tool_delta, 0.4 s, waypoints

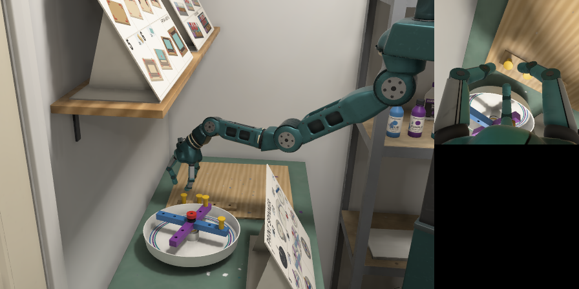R -107 764 1475, -14 99 2, 98 14 -13, 46, tips 0 -31 152, 27 16 153, -27 16 152. Base. Camera 869, 0 39 92, 100 -1 0

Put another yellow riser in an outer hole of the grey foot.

R500502516500500500500t500500500i500500500m500500500 B500500500
